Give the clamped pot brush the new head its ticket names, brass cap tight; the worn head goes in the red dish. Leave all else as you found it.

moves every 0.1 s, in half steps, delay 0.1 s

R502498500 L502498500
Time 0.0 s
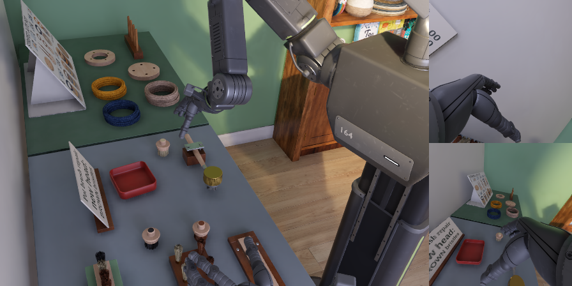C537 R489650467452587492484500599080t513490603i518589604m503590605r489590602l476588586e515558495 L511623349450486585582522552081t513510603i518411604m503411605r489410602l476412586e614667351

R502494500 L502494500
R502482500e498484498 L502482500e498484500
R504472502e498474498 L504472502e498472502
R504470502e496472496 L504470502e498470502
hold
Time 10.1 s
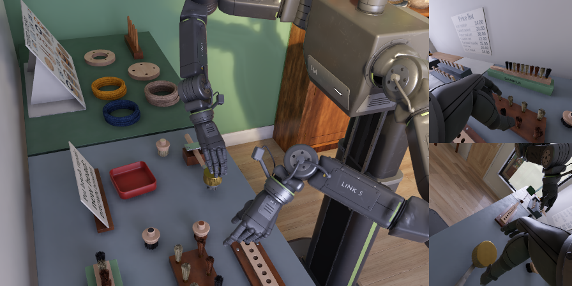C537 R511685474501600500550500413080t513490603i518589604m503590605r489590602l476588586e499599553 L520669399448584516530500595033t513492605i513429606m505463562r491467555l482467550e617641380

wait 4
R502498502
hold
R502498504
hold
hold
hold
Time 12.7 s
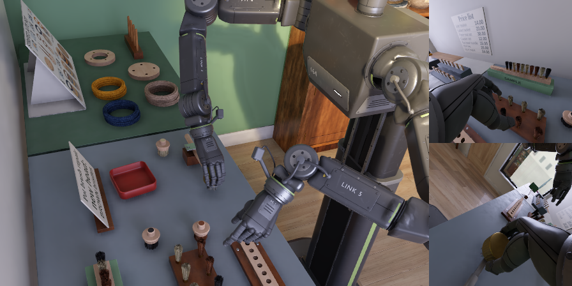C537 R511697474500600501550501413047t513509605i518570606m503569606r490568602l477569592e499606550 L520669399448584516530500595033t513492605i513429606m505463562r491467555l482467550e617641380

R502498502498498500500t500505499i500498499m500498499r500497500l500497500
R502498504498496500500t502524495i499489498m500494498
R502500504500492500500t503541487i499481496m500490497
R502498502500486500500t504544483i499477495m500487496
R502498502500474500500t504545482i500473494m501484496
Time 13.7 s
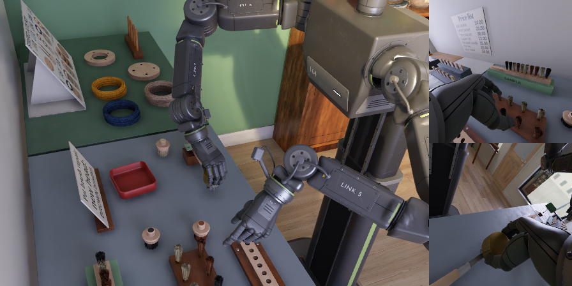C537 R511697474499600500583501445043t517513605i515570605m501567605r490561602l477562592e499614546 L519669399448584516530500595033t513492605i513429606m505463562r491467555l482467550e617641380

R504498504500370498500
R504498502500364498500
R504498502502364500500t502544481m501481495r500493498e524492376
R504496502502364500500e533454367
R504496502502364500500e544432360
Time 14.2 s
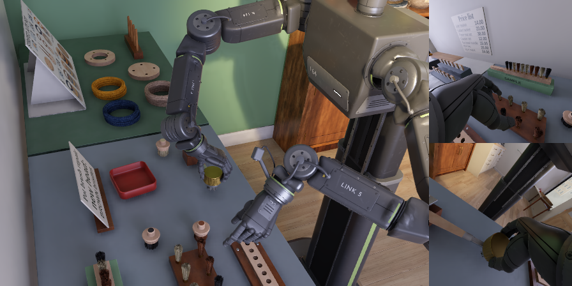C537 R511697474500600500593500537043t510512604i517568605m503568606r489560602l477562592e503615524 L519669399448584516530500595033t513492605i513429606m505463562r491467555l482467550e617641380

R502496502502364500500t506545481i500473494m501482495r501496499e553428369
R502496502502364502500
R500496504502364502500
R500496504502364500500
R500496504502364500500e516478475
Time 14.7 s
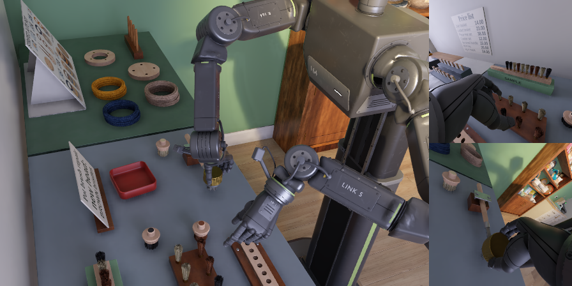C537 R511697474500600500519500598043t511512604i519568606m503567606r490560602l477562592e512603504 L520669399448584516530500595033t513492605i513429606m505463562r491467555l482467550e617641380

R500496504502366500500e505482494
R500496504500366500500e490488515
R500496504500366500500e483490526
R500496504500364500500t506546480e474500542
R500496502500364500500e466504557
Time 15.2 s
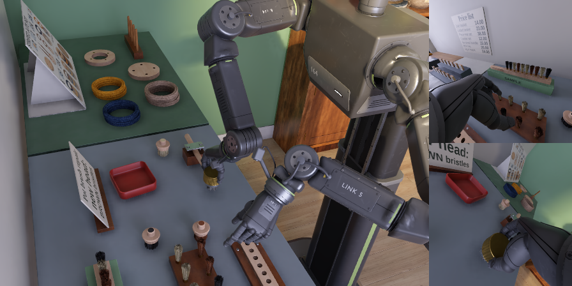C537 R511697474500600501428500569043t511511604i519568606m503567606r490559602l477562592e510601506 L520669399448584517530500595033t513492605i513429606m505463562r491467555l482467550e617641380

R500496502500366500500e466496563
R500496502498366500500
R500496502498366500500t507546480i498474493r500498500e469478573
R500496502500364500500e462498603
R502496502500364500500e456524642
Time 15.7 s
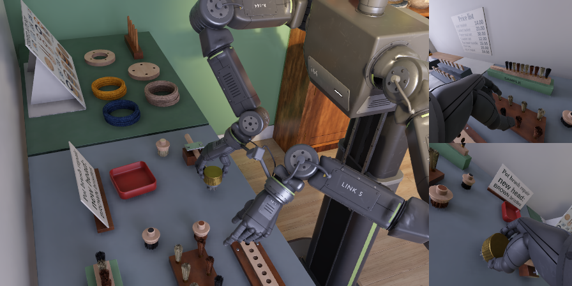C537 R511697474500600501402501478044t511511604i517568605m503567606r489559602l477562592e503599521 L520669399448584517530500595033t513492605i513429606m505463562r491467555l482467550e617641380

R502496502498364500500t507547480m501484495r500499500e462534659
R500494504498364500500r500501500e477532654
R500496504498364500500e489516628
R500494502498372500500e498498586
R502494502496410500500t504546480r500497499
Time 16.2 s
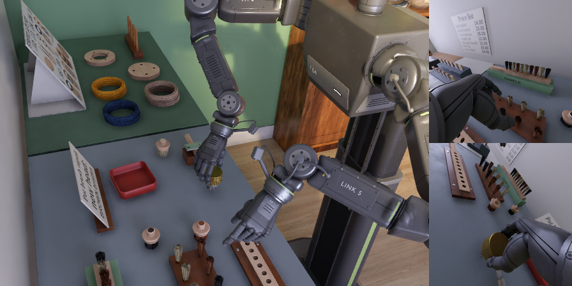C537 R511697474500600502465502406043t514512604i517569605m503567605r489560602l477562592e499604548 L519669399448584516530500595033t513492605i513429606m505463562r491467555l482467550e617641380

R502494502496452500500
hold
R502494500
hold
hold
R502498502t502546481m501483495r501499500
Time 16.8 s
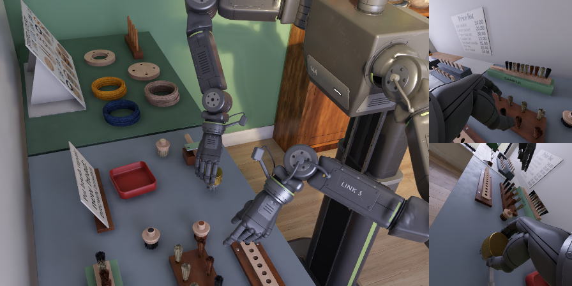C537 R511697474500600500485500401043t514512604i517569605m503567605r489558601l477562592e499603551 L519669399448584516530500595033t513492605i513429606m505463562r491467555l482467550e617640380

hold
hold
hold
R502498502
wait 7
R502496502500502500500t501538487i500478496m501486496
R502494500500504500500t500516498i500491499m500495499r500499500e500504504
R502494500500508500500t500499500i500501500m500501500r500501500e501514510
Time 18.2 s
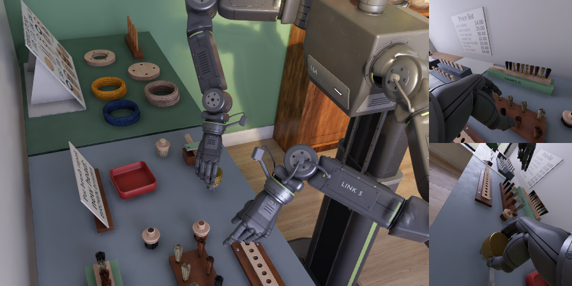C537 R511697474500600500484500401044t513512604i517569605m503567605r490559602l477562592e499603551 L520669399448584516530500595033t513492605i513429606m505463562r491467555l482467550e617640380

R502494502500514500500t500499500m500501500l500502500e502524520
R502496502498528500500t500499500i499502500m500502500r500502500l500503500e505546533
R502498502498544500500t501499499i500503500m500502500r500503500l500504500e510572539
R502500502500576500500t501497499i500505500m500505500r500507500l500506500
R502500502500608500500t501490499i500510500m500510500r500513500l500511500
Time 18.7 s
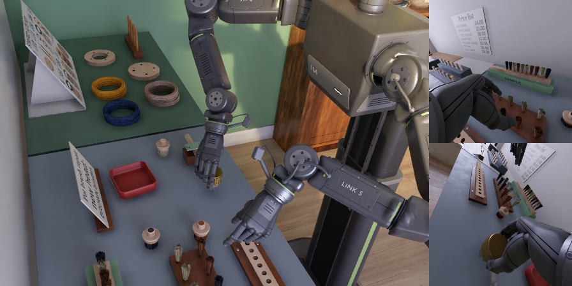C537 R511696474500600500465500406051t513507604i517572605m503570606r490562602l477566592e500614557 L520669399448584516530500595033t513492605i513429606m505463562r491467555l482467550e617640380

R502500502500630500500t500493500i500507500m500507500r500512500e511576451
R504500500500636502500t499497501i500503500m500502500e501522392
R506500499500632502500t499502501i501498500m500498500l501502499e496428321
R502498498500626504500i501496500e508378294
R494496501501626506500t500503500i500496500e532372298
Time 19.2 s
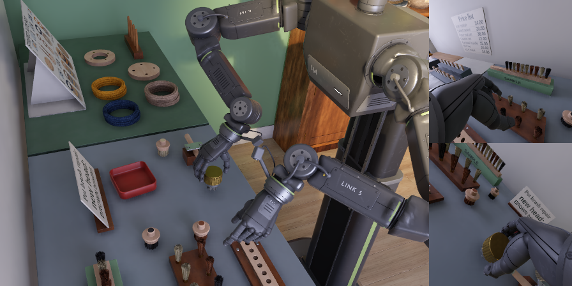C537 R512697473503600500405503470062t513502605i517578606m503576606r490575602l477575592e500614533 L519669399448584516530500595033t513492605i513429606m505463562r491467555l482467550e617640381

R491494505503632506500e551406332 Le498500500
R493494505504638504500i500499500e555442369
R497494506502642504500e550470402
R500496504502642502500e541484430
R500496502500642502500e531496451
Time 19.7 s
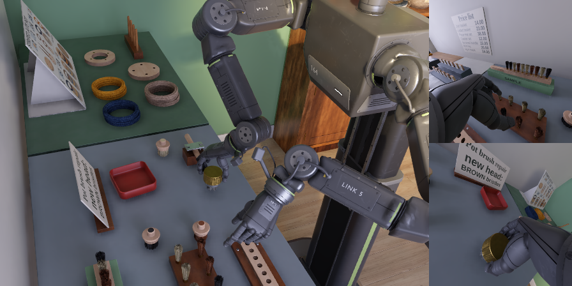C537 R511697474500600500422500563058t513504605i518575606m503575606r490575602l478574592e510601507 L520669399448584516530500595033t513492605i513429606m505463562r491467555l482467550e617640380

R502498500500642502500e523502466
R502498500500642500500e512510483
R500498500500642500500e500518498
R500498500498642500500
R500500502498640502500
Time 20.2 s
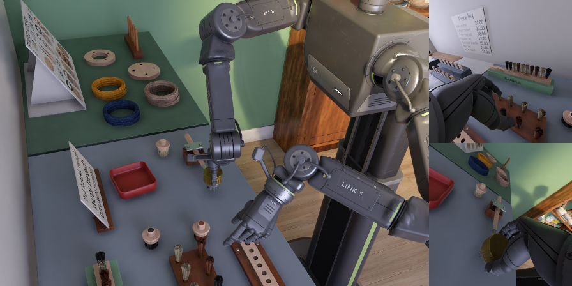C537 R511697474500600500515500599058t513504605i518575606m503575606r490575602l478574592e511603504 L520669399448584516530500595033t513492605i513429606m505463562r491467555l482467550e617640381

R500500502500640500500e460542574
R500500504500640500500
R500500504500640500500
R500498504500640500500e459528614
R500498504498642500500
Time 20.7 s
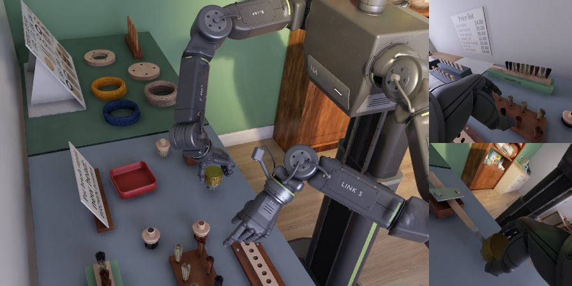C537 R511697474499600501593500538058t513504605i518575606m503575606r490575602l478574592e503609521 L519669399448584516530500595033t513492605i513429606m505463562r491467555l482467550e617640380

R500498504498642500500e471510632
R500498504498642500500
R500498502498642500500
R502498502498642502500
R502496502496612500500
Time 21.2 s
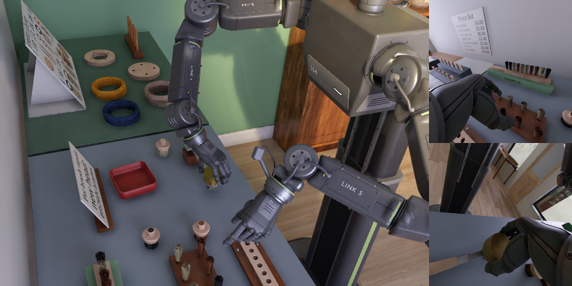C537 R511697474499600502579502439058t513504605i518575606m503575606r490575602l478574592e499606544 L519669399448584516530500595033t513492605i513429606m505463562r491467555l482467550e617640380

R502496502496568500500
hold
hold
hold
hold
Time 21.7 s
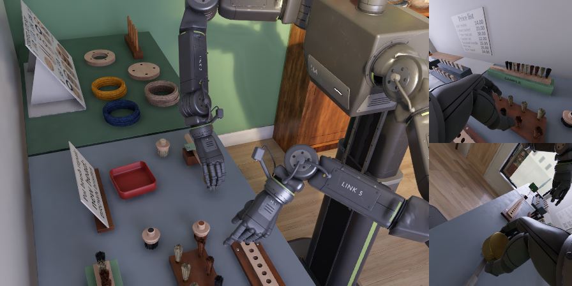C537 R511697474500600500549500413058t513504605i518575606m503575606r490575602l478574592e499601546 L520669399448584516530500595033t513492605i513429606m505463562r491467555l482467550e617640380

Rt500503500i500498500m500497500r500496500l499498500
R502498502500498500500t500509500i500492500m500491500r500491500l499493500
R502498502500496500500t500512500i500489500m500488500r500488500l499491500
Rt500511500i500489500m500488500r500488500l499493499
R502500502500494500500t500507500i500497500m500498499r500498500l499500499
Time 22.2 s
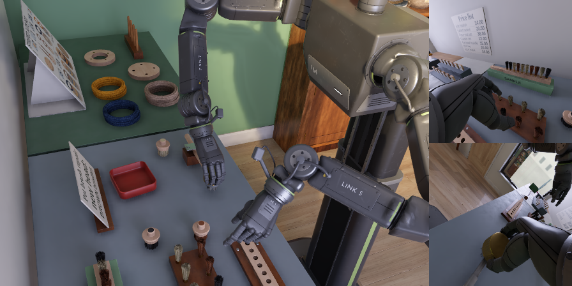C537 R511697474500600501550500414046t513510605i518569606m503568606r490563602l477565592e499602546 L520669399448584516530500595033t513492605i513429606m505463562r491467555l482467550e617640380

R502500502500488502500t502525495i499489499m501494498
R502500504500474500500t504542485i499480495m501490496l500502500
R502500502500454500500t504546481i499476494m501487496
R502498502500420500500t504545480i500473493m501484495r500499500l500499500
R504498500500390500500t504544481i500472493m501482496r500497500l500497500
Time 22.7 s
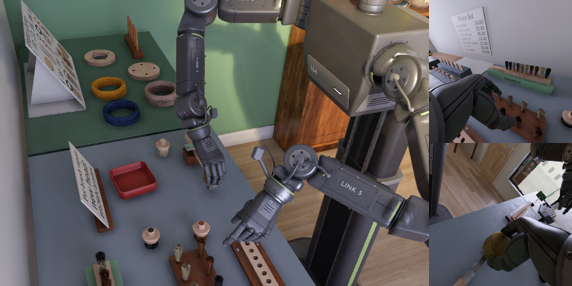C537 R511697474499600501570501429044t513514604i517570605m503570605r490565602l477566592e499606545 L519669399448584516530500595033t513492605i513429606m505463562r491467555l482467550e617640380

R504498500500370500500i500471493
R504498500500362498500
R504498502500358498500
R504498502500358498500e529510386
R504498502502358500500e536486379
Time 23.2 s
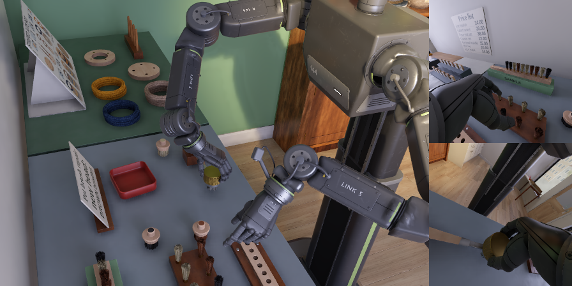C537 R511697474500600499598500519044t513513605i518569605m503569606r490563602l477564592e502613527 L519669399448584516530500595033t513492605i513429606m505463562r491467555l482467550e617640380

R504496502502358500500e547456372
R504496504502358500500e552446379
R502496504502358500500
R501496506502358500500
R501496506502358500500e528468457
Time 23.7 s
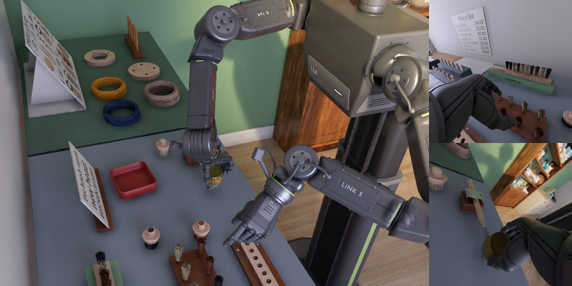C537 R511697473500600499533501594044t513513605i518569605m503569606r490562602l477564592e511604505 L520669399448584516530500595033t513492605i513429606m505463562r491467555l482467550e617640380

R499496506502358500500e514476479
R499496506502358502500e500486500
R499496506502358502500e488490519
R499496506502358502500e479496534
R498496504502358500500e469504551
